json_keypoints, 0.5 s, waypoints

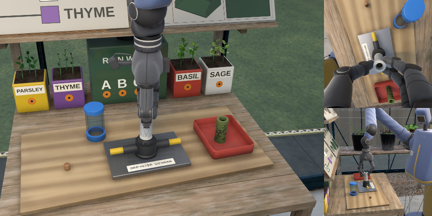R 657 104 139, 0 0 -100, 92 -39 0, 18, tips 0 -20 175, 15 21 177, -15 19 177. Camera -59 382 648, 77 -34 -54, -39 -92 3
{"arm": {"points": [656.7, 104.0, 258.9, 639.5, 111.6, 138.9, 674.2, 96.8, 138.9], "thumb": [0.0, -20.1, 174.9], "index": [15.2, 21.4, 177.1], "middle": [-15.2, 18.8, 177.0]}}

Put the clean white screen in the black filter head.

{"arm": {"points": [656.2, 103.0, 258.7, 637.9, 111.9, 138.7, 675.2, 96.4, 138.7], "thumb": [0.0, -22.3, 175.1], "index": [15.2, 23.6, 177.1], "middle": [-15.2, 21.0, 177.0]}}
